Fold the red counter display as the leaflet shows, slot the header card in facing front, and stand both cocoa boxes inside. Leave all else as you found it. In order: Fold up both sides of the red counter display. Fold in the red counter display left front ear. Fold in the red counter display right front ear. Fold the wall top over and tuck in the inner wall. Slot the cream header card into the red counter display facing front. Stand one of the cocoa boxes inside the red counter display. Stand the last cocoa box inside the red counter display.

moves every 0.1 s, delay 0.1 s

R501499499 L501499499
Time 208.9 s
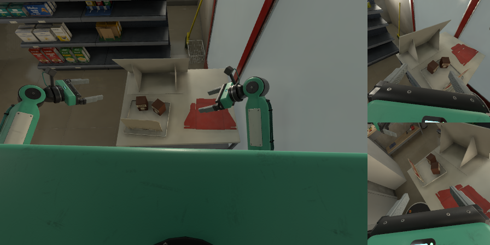C564 R520643347427566518541521589110e570650255 L396643365559555559569504428110e364621239 E501564

R500500500 L502499498504502503500
R499501501500501500496 L503500496509506507496
R499502501500502500500 L504500495512509509500
R498502501501502500500 L504500496514510510500
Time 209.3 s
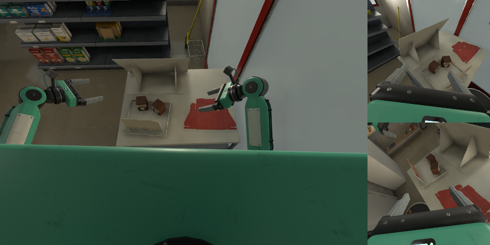C564 R520644348428567519542521588106e569650255 L397643364559553561561520423106e365622238 E501564

R498502502501502501500 L505500496514510510500
R498502503500502501497 L505500495514510511497
R499502502500502500500 L505500495514510511500
R498502502501502500500 L505500495514510510500
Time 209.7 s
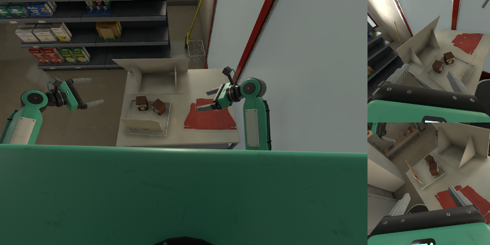C564 R519645349428566521544521587103e568650255 L398644363560550563547541422103e367623235 E501564

R498502502501502500500 L505500495513510510500
R498502502500502500496 L505500495513510510496
R498502502500502500500 L505501495514510510500
R498503502500502500500 L505501494514509510500
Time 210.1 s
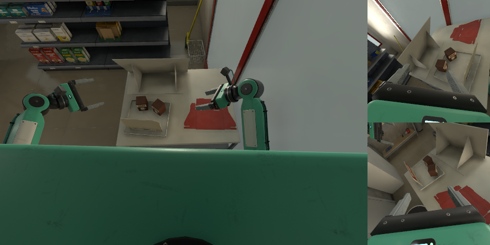C564 R517646350429566523547520586099e566650254 L400645361562547563528562427099e369625233 E501564

R498503502501502500500 L506500494513509511500
R499502502501502500497 L506500495513510511497
R499502502501502500500 L506501495514510510500
R498502502500502500500 L505501494514510510500
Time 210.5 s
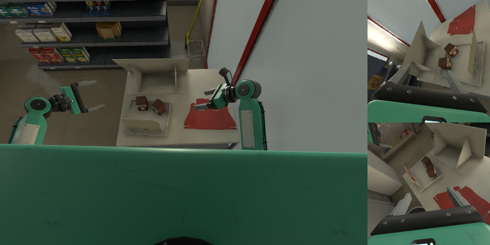C564 R516648352429566526549519585096e565650254 L401645359564544563508578438096e371627232 E501564

R498502502500502500500 L506501494513510511500
R498502503501502500496 L506501494513510511496
R498502503501502500500 L506501494513510510500
R498502502 L506501494514510510500
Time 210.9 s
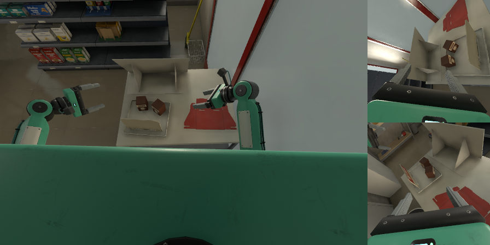C564 R515649353430566528552519584092e563651254 L403646357566542562488588454092e373628230 E501564

R498502502500502501500 L507501494514510510500
R498502502501502501496 L507501493514510510496
R498502502501502500500 L507501493513510510500
R498502502501502500500 L507501493513510511500
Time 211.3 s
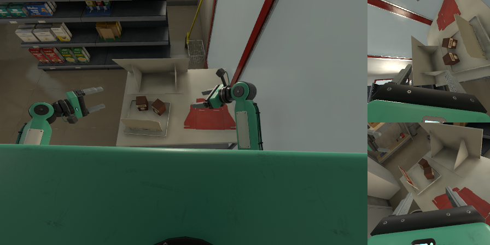C564 R514650355431565530553519582088e562651253 L406647355569539560469592475088e376630229 E501564

R498502502501502500500 L507502494514510511500
R498502502501502500497 L507502494514509510497
R498502502500502500500 L508502493514509510500
R498503502500502500500 L508501493514510510500
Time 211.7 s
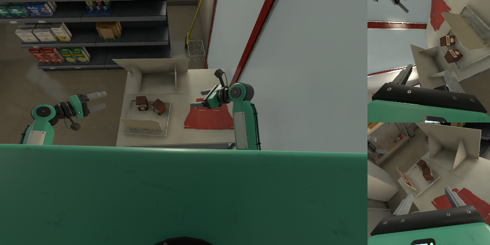C564 R512651356432565533556518581085e560651253 L409648353572538558452588502085e378631228 E501564

R498503502501502500500 L508502493514510510500
R498502502501502500496 L508502493513510510496
R498502502 L509502492513509510500
R498502503501502500500 L509502492514509511500
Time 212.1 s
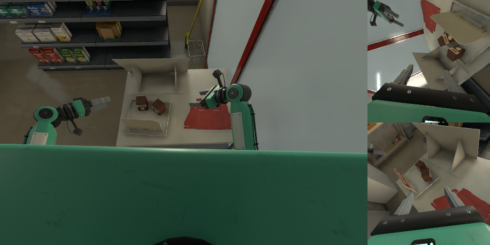C564 R511653357432565535558517580081e559651252 L411650350574538556443579523081e379632227 E501564

R498503503501502500500 L509503492514509512500
R498502502501502500497 L510503492513508512497
R498502502 L510504492512508513500
R498502502501502500500 L510504492512508513500
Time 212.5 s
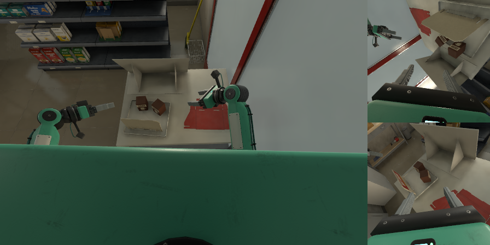C564 R510654359433565537560516578078e557651252 L415652347574541554433559546078e381633225 E501564

R498502502501502500500 L510504492512509513500
R497503502501502500500 L511504491512509513500
R498503502501502500500 L510504491512509513500
R498502502501502500497 L510504492511508513497
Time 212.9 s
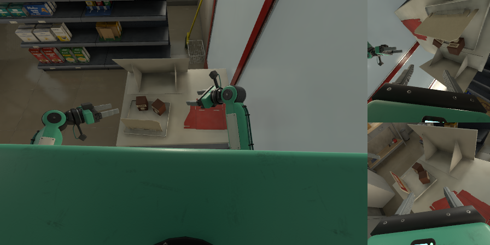C564 R508655360435564540562515577078e556651251 L419654344572545552432537563077e381632222 E501564

R498502502 L510504493511508513500
R498502502501501500500 L511504493511509514500
R498502502501502500500 L511504493511509514500
R497502502501502500500 L510503492511509514500
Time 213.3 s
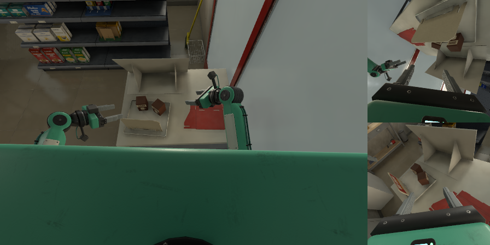C564 R507657362436564542564514575075e554651251 L423656342569551551435512575075e380631221 E501564

R497502502501502500500 L510503492511509514500
R498502502 L510504493511508514500
R498502502501502500500 L509504494511508514500
R498502502 L510504494511508514500
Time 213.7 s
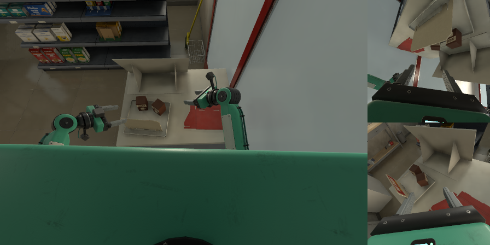C564 R506658363437563544566514574075e552651251 L426658340565556551443491582075e379630219 E501564

R498503502501502500500 L510503494510508514500
R498502503502502500500 L509503494510508515500
R498502502 L509503494510508515500e499499498
R498502502501501500500 L509503494510508515500e501500498
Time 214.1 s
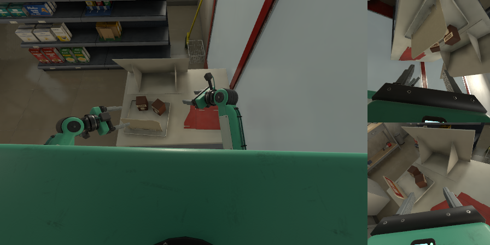C564 R504659364438563547567512573075e551651250 L430659338558562553458468585075e378629218 E501564

R498502502501502499500 L509503495509508516500
R497502502 L509503495509507516500
R497502502501501500500 L508503495509507516500
R498502502502501500500 L508503495508507516500
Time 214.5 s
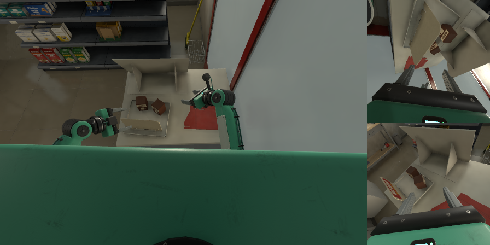C564 R503660366439563549569511572075e549650250 L433661336549567555477449583075e378628217 E501564

R498502502502502500500 L508503496507507517500
R498502502 L508502496507506517500e508506500
R497502502501502500500 L507502496506506518500e510507500
R497502502 L507503495505506518500
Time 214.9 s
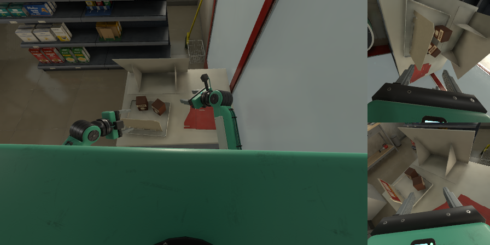C564 R502662367441562552571509570075e548650250 L436663335537572558498438578075e380630217 E501564

R497502501501501500500 L507503495503506519500
R498502502502501500500 L506503496502505519500
R498502502502502500500 L506502497502505519500
R498502502 L506502496501505518500
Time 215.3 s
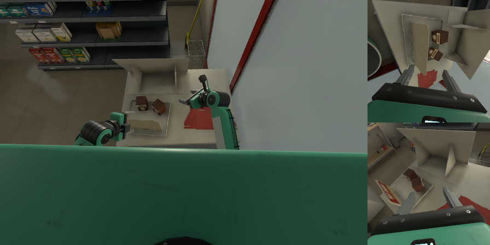C564 R500663368442561554572508569075e546650249 L438665333519579559525438575075e383633220 E501564

R497502501501501500500 L505501496500506519500e508509512
R497502502502501500500 L505502496500506519500
R498502502502502500500 L505502496499505519500
R498502502 L505502496499505519500
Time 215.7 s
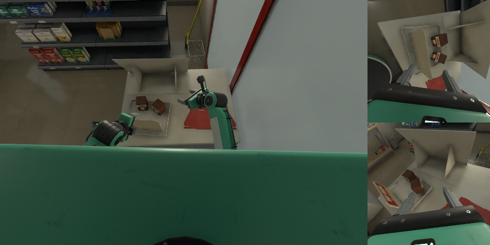C564 R498664370443560556573506568075e544650249 L440666332504582557544447573075e386636225 E501564

R497502501501501500500 L505501496498505519500
R497501502502501500500 L504501496498506519500
R497502502502501500500 L504501496497505519500
R497502501502501500500 L504501496497505519500
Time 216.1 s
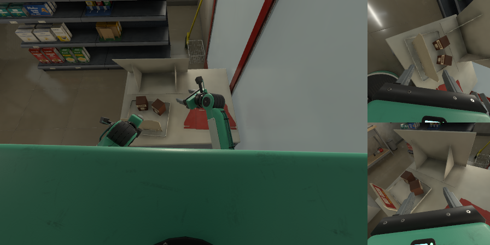C564 R497665371444559558574505567075e543650249 L441666331486582555562464570075e389639232 E501564

R498502501e502501501 L505500496496505518500
R498502502501501500500e507501503 L504500496496505518500
R498502502502502500500e507501503 L504500496495504518500
R497501502 L504500497495504519500
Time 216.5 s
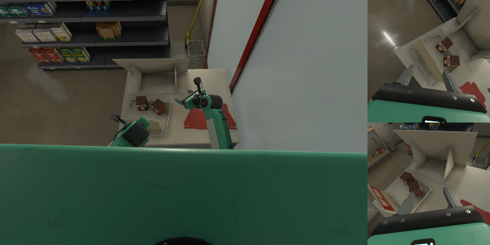C564 R495666372445558560576503565075e544650249 L442667329468579552573486567075e393642240 E501564

R498501501501501500500 L504500497496503514500
hold
hold
L500499499500500500500
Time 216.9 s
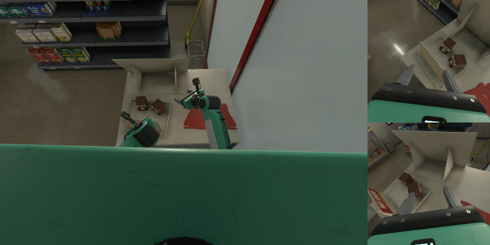C564 R495667372446557561576503565075e544650249 L443667329460577550576497565075e395643243 E501564

hold
hold
R501499499 L501499499
R501499498 L502499498
R501498498
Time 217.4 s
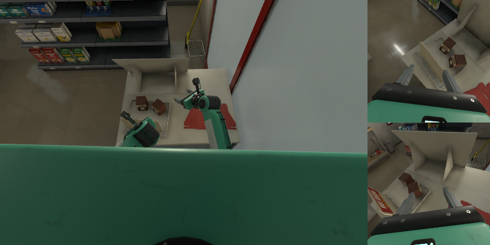C564 R495667372446557561576503565075e544650249 L443667329460577550576497565075e395643243 E501564

hold
R501499499
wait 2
Re511501503
Re517502505
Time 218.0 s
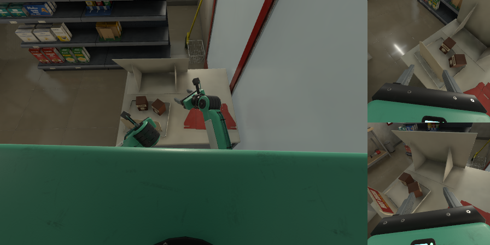C564 R495667372446557561576503565075e545650249 L444667329460577550576497565075e396643243 E501564

hold
hold
hold
hold
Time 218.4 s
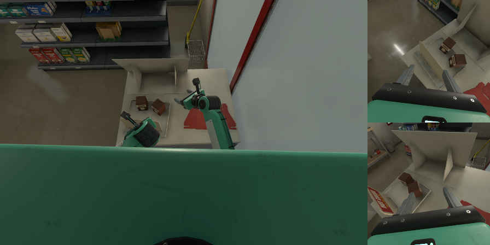C564 R495667372446557561576503565075e548650250 L443667329460577550576497565075e395643243 E501564

B500501498
B500504490
B499509478
B499514466
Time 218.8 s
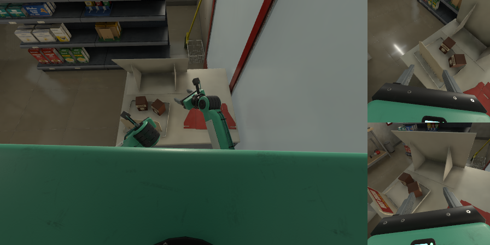C564 R494666372446557561576503565075e547650249 L443667329460577550576497565075e395643245 E501564

L499499499 B499519455
B499523445
B498526436
B499529428
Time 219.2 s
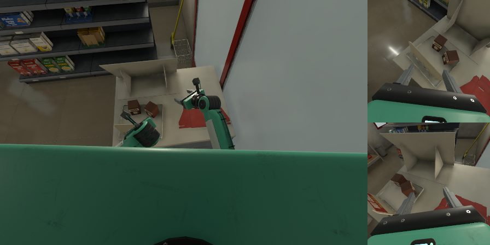C564 R495666372446557561576503565075e547650248 L443667329460577550576497565075e394643246 E501564

B499531423
R501499499 B499533420
B499533419
B499533420
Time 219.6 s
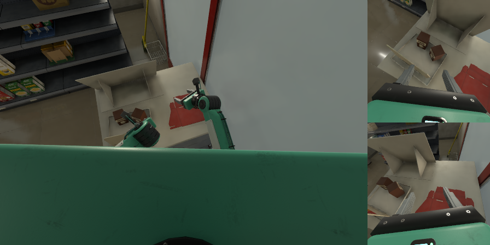C564 R495666372446557561576503565075e548650250 L443667329460577550576497565075e395643244 E501564

B499532422
B499530427
B499527434
B499523443
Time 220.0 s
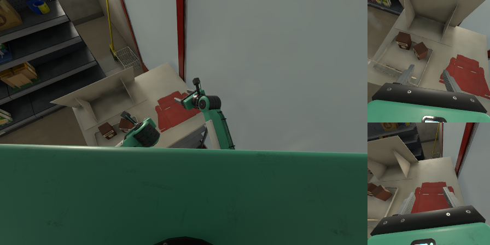C564 R495666372446557561576503565075e549650250 L444667329460577550576497565075e396643244 E501564

B499519452
B499515463
B499511474
B500505487
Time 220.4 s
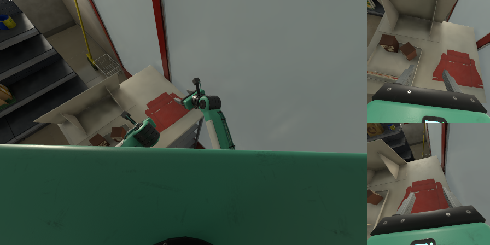C564 R495666372446557561576503565075e548650249 L444667329460577550576497565075e396643244 E501564

hold
hold
hold
hold
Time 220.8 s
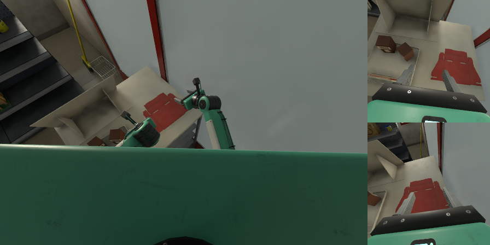C564 R495667372446557561576503565075e548650250 L443667329460577550576497565075e395643243 E501564

hold
R500500499 L500500499
R501506499e500507501 L501506499e501507501
R501514499e500515501 L501514499e501515501
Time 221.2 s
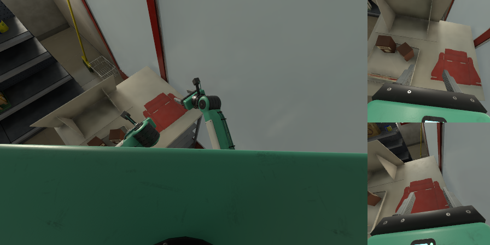C564 R495667372446557561576503565075e548651250 L444667329460577550576497565075e396644244 E501564

R501520499e500521501 L501519499e500521501
R501518499e500521501 L501518499e500521501
R501512499e500515501 L501513499e500515501
hold
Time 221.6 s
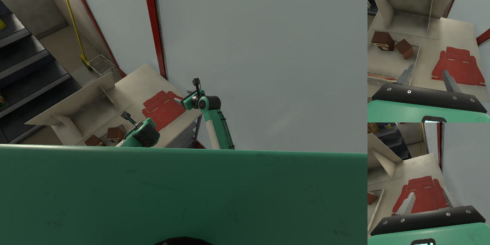C564 R495667372446557561576503565075e548651250 L444667329460577550576497565075e395644243 E501564

hold
hold
hold
E500499
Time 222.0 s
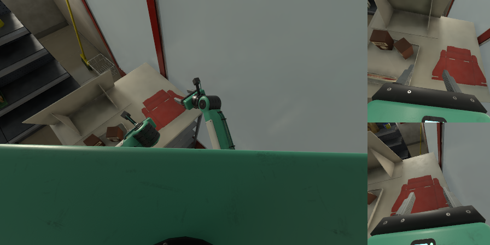C564 R495666372446557561576503565075e548650250 L444667329460577550576497565075e395643244 E501564

E507486
E520461
E534435
E540422
